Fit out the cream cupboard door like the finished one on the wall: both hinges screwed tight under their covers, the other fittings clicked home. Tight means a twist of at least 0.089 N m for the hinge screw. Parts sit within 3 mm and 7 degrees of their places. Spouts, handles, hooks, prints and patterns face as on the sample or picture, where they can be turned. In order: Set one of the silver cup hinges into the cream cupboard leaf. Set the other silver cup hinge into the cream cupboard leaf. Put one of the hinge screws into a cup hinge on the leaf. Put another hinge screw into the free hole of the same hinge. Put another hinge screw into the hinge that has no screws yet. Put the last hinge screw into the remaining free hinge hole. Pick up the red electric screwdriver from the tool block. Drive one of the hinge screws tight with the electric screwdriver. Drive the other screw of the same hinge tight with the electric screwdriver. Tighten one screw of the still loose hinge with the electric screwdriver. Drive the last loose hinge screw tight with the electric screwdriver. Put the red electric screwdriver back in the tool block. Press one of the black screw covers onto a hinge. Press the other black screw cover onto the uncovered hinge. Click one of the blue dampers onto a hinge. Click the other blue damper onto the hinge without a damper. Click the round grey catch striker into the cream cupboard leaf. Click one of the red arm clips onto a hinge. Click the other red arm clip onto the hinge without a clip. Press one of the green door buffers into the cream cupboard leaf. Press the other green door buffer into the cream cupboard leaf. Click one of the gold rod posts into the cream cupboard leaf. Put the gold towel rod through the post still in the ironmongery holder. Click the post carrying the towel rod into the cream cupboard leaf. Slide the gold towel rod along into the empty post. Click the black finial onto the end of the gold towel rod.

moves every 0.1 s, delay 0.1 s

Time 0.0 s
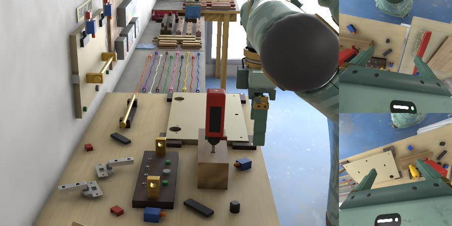C522 R554583542499600500487500401110e580560602 L543595462501600500487500401110e539536389

hold
R501496500 L501496500e504494500
R502489500e508485499 L502489500e510482500
R503480499500500501500e512475499 L503480499500500501500e515473500
R503475499e511472498 L503475499e515471500
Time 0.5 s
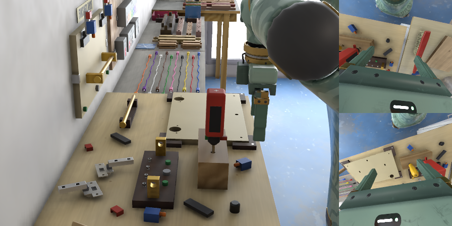C522 R553581542500600500487500401110e581557602 L543592462501600500487500401110e541533389

R501475499e509473497 L501475500e513473500
R499479500e508475497 L499479500e511476501
R498485500e507480499 L498485500e507480501
R499493500500500499500e504488500 L499494500500500499500e503487501
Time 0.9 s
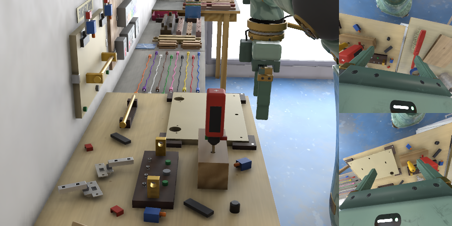C522 R554569542499600500487500401110e585545601 L544581462500600500487500401110e547521389

hold
hold
hold
R501499500
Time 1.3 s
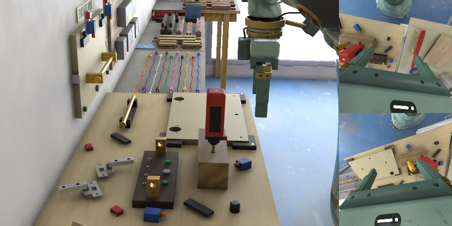C522 R554569542500600500487500401110e586542601 L543581462501600500487500401110e547517389

R501499500
L500499500
L497499502501500501500
L495499504503499503500
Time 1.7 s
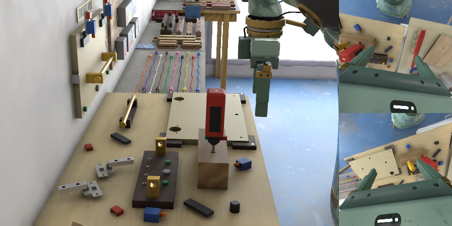C522 R553569542500600500487500401110e586542601 L543580462501600500487500401110e548517389

L493499506505498504500
L490499508506498505500e501501496
L486499511508498506500e501500496
L483497513510498508500e501501495
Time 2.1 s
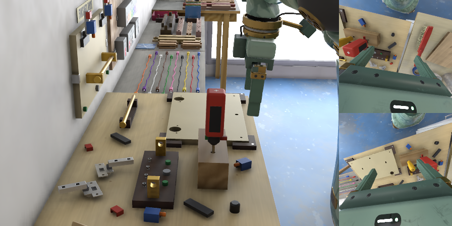C522 R554568542500600500487500401110e586542601 L540580464495600507489506401110e547518388

L481495515512498509500e501502494
L478494517513498510500e501503493
L476490518515499511500e501503493
L475486520517500512500e501504491
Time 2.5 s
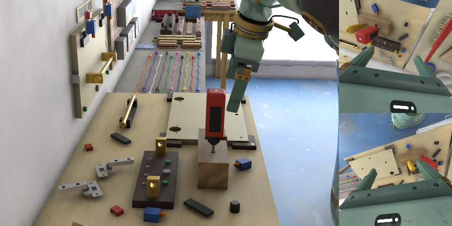C522 R554569542500600500487500401110e586542601 L529578472480595525491524403110e548519386

L475482522518501514500e501504491
L475478523519502515500e501505491
L477473523520504516500e502504490
L480469522521507516500e502505489
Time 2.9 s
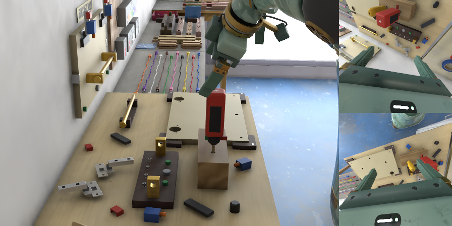C522 R554569542500600500487500401110e586542601 L518570482463578550481546413110e548520383

L485465521521509517500e502506488
L490462520521512518500e502507488
L497460519520515519500e502507488
L506460515518517519500e502507488
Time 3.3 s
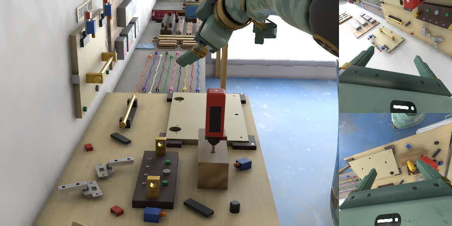C522 R553568542500600500487500401110e586542601 L512554491457548576455562436110e549523378

L515462511517519520500e502508488
L522466508515521520500e503507487
L528472503512523519500e503508488
L531479498509524519500e503508488
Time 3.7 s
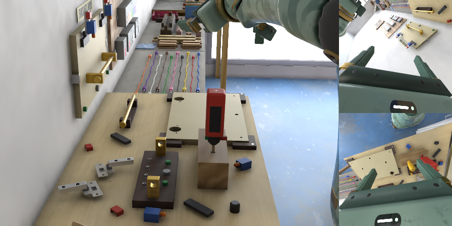C522 R554568542500600500487500401110e586542601 L519539496473517595423555468110e550525373

L533487493505524520500e503508488
L532496489502523519500e503507490
L528506484497522518500e504507490
L522513480493520517500e505505490
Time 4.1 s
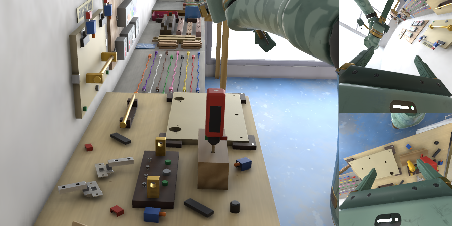C522 R554568542500600500487500401110e586542601 L533535492505508600405531502110e552528368

L515521476490518516500e505504491
L508527472486515515500e506503492
L500532468482512514500e506503493
L493535465480509512500e505503494
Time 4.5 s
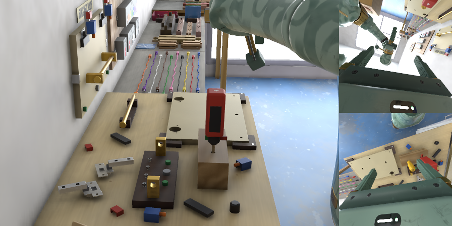C522 R554568542500600500487500401110e586542601 L539545481525529592403510523110e555530364

L487537462478506510500e505502494
L483537458476503509500e505502494
L479535454475500508500e505503494
L477532452475497507500e505502495
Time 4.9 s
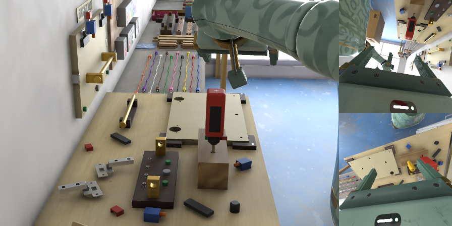C522 R554568542500600500487500401110e586542601 L533561463525561575404504528110e557532360

L476529451475495506500e505501495
L476524450475493505500e504501496
L477521449476491504500e504502496
L478517451478490503500e504502496
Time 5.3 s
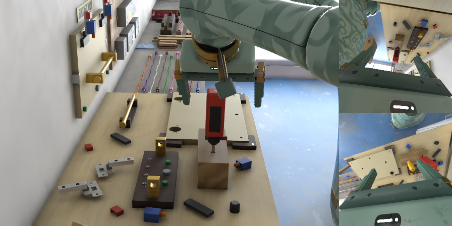C522 R554568542500600500487500401110e586542601 L523572444515583553402505520110e559534357

L481513453480489502500e504501497
L483509455481488502500e504500497
L486506459483488502500e503501497
L489505463485488501500e503501497
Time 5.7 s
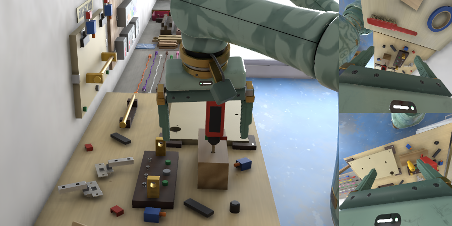C522 R554568542500600500487500401110e586542601 L514579421505597525400505500110e561535355

L491504467487489501500e502501498
L492502472489490501500e502501498
L494500477491491501500e501501499
L496500481493493501500e502500499
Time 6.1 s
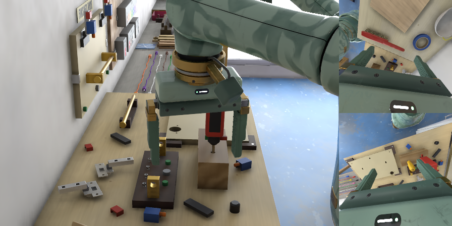C522 R554568542500600500487500401110e586542601 L510581407501600508402503483110e562536354

L498500485495495501500e502500499
L499499490496496500500e500500500
L499499495
hold
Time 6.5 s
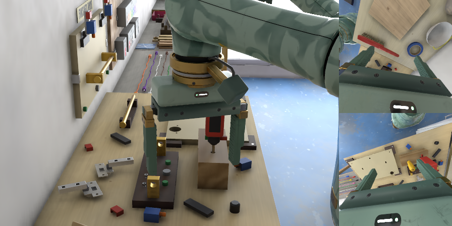C522 R554568542500600500487500401110e586542601 L509581401500600501403501476110e563536353

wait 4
L501499500
hold
hold
hold
B500497498
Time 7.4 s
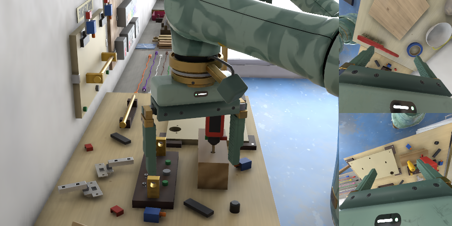C522 R554568542500600500487500401110e586542601 L509580401500600500403500475110e563536354

B501487491
B502473481
L501498505 B502460472
B502452466
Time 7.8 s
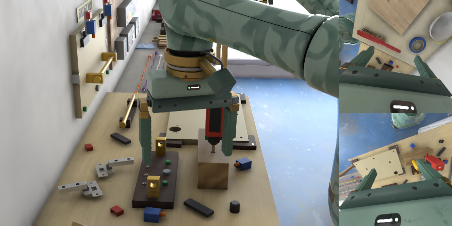C522 R556568548500600501484500401110e590542607 L507581409500600501402501478110e560536361

B502449464
B502449464
B502454468
B502464475
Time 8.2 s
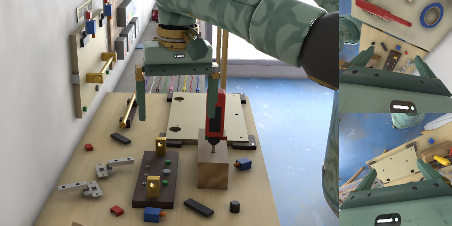C522 R569568582500600500472500404110e608542633 L504580450501600500401501490110e551536391

B502476483
B501489492
B502491493
B506480485
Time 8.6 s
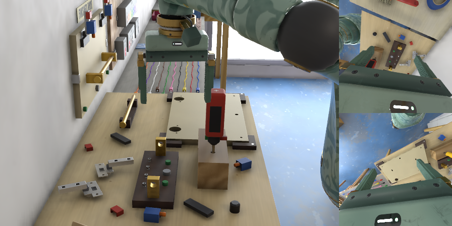C522 R574568594500600500468500405110e617542645 L504580465500600500400500494110e547536407

B509465475
B511453467
L502498505499500501500 B513447462
B513447462
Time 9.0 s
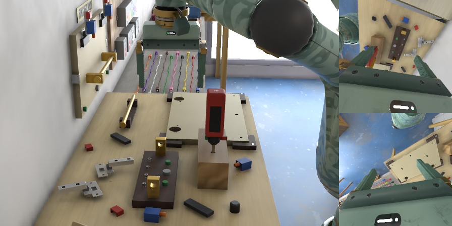C522 R583569616500600500460500408110e628542660 L502580493500600500400500503110e542536427

B511453466
B509463473
B506476483
hold
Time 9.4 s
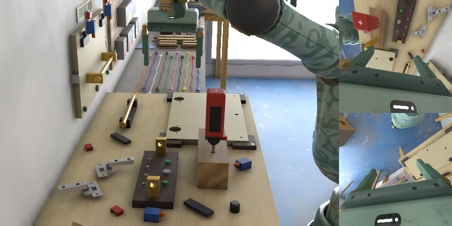C522 R595569640499600499452499412110e646542681 L503580525500600500401500512110e536536458

L499501495
hold
hold
hold
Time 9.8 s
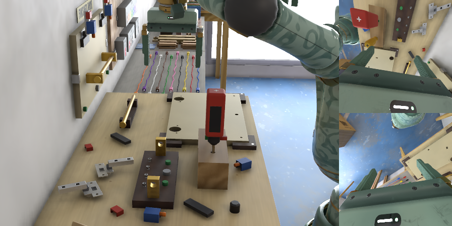C522 R595568640500600500452500413110e648542683 L503581525500600500401500512110e536536461

hold
hold
hold
hold
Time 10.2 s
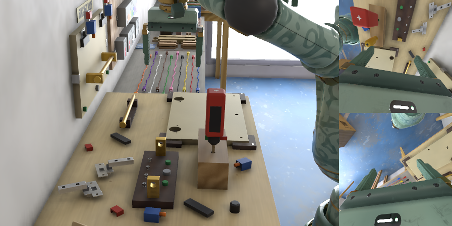C522 R596568640500600500451500413110e648542683 L503580526500600500401500512110e536536462

hold
R500500501500502500500 L498502499500502500500
R499500502500506500500 L495507497500505500486e496508499
R498502507500516500500 L486518495500513500500e492518498
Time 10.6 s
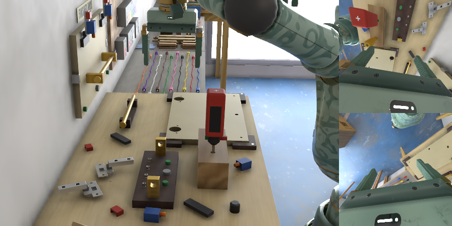C522 R596569641500600500449500414110e648542683 L502581526500600500401500515110e535536462

R496503513500527500500 L477530492500521500475e489525498
R494504518500536500500 L468542489500528500500e489525500
R494505520500542500500 L463549487500533500482
R494506521500545500500 L460553486500536501500
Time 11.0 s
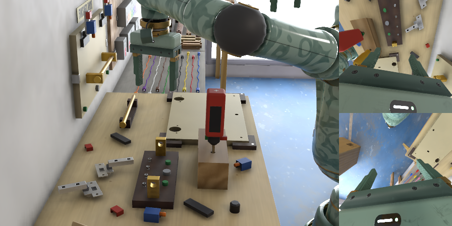C522 R593570647500600500417500444110e649544684 L491596522501600500412501548064e531546461

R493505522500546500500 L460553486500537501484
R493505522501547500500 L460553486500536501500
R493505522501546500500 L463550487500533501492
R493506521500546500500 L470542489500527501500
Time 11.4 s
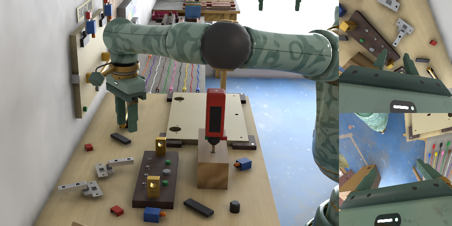C522 R591572656500600500400500503110e650548685 L475617517501600501445500583045e526554465

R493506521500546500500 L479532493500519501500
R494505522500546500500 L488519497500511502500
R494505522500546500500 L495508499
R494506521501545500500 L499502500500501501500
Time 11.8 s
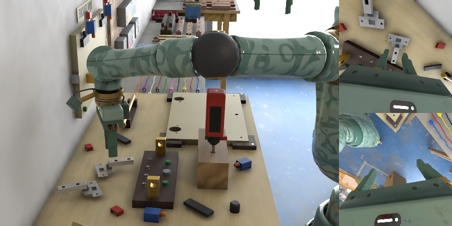C522 R587575667500600499432501574110e650551686 L465632513501600500473500596037e522560471

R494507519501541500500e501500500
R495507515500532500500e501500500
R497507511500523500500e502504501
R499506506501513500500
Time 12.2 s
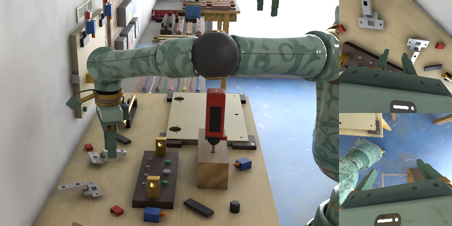C522 R584579675500600499482501598110e650552686 L465632513500600500473500596037e522560471

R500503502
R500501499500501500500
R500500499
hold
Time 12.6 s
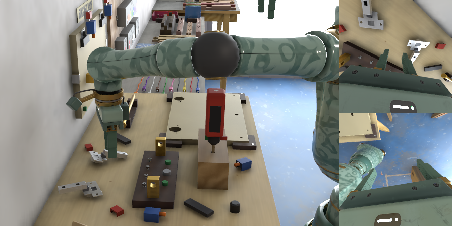C522 R584580676500600500490500600110e650553687 L465632513500600500473500596037e522560471

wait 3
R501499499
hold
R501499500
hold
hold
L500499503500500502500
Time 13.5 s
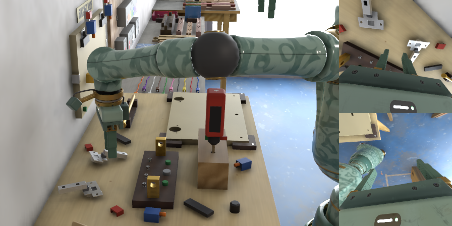C522 R584580676500600500490500600110e651553687 L465632514500600500473500596037e522560471

L499499509498499505500
L497498521495497512500
L495498533493495518500
L496499535494495520500
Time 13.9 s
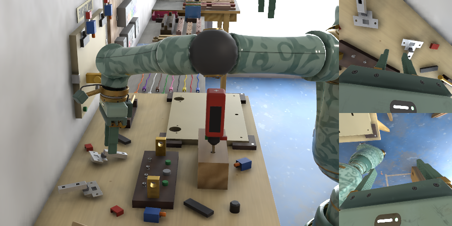C522 R584580675500600500490500600110e651553687 L464632520488599495470501595037e521559473

L496501531495497517500
L498502518497498511500e496496514
L500502507e498498507
Le500499501
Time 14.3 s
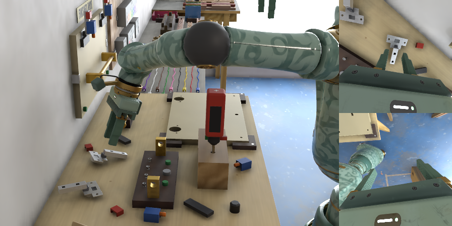C522 R584580676500600500490500600110e650553687 L462633531468594487465501594037e518557481

hold
L500500500
L500500500
hold
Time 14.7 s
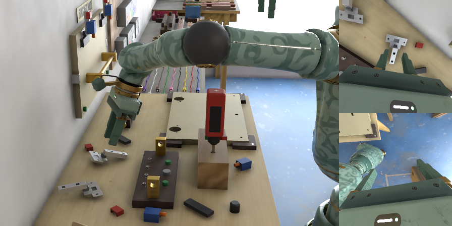C522 R584580676500600500490500600110e650553687 L462633531468594487465501594037e518557481

hold
hold
L499502499
L498506498
L496512497
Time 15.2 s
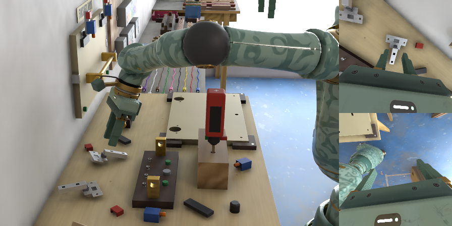C522 R584580676500600500490500600110e651553687 L462634531468594487465501594037e518557481

L494517496
L494518497500501500500
L495516498
L497509499
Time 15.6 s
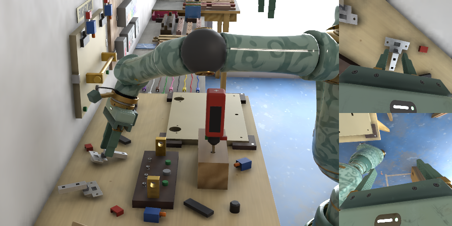C522 R584580676500600500490500600110e651553687 L459641530468594487466501594037e517561482

L499504499500500500463
hold
L500501500
hold
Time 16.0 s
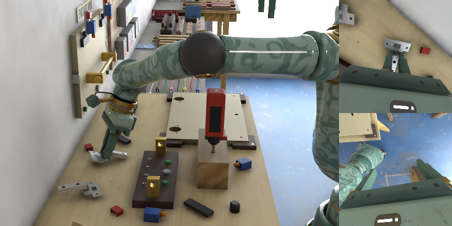C522 R584580676500600500490500600110e651553687 L459643529468594487466501594016e517563483

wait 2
L500499500
L500496500
L500489500
L501483500
L503479501499504499500
